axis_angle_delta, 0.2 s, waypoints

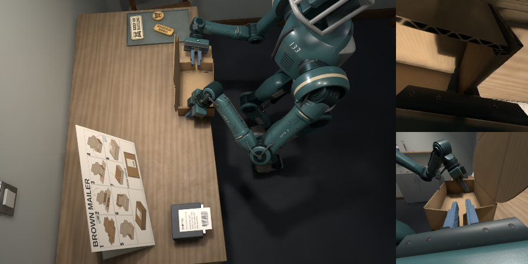R 464 -97 928, 12 99 -6, 98 -10 19, 18. L 514 128 883, 48 -5 -88, 8 100 -1, 13. Base. Camera 519 760 2083, -3 -41 -91, -100 8 0

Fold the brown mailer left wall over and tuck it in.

right position: 0.0 0.0 -0.6; rotation: -0.69 0.07 -0.72 0.6; gripper: 1.9
left position: 0.1 0.1 -1.3; rotation: 0.24 -0.97 0.02 0.4; gripper: 1.3
base: 0.0 0.0 0.0
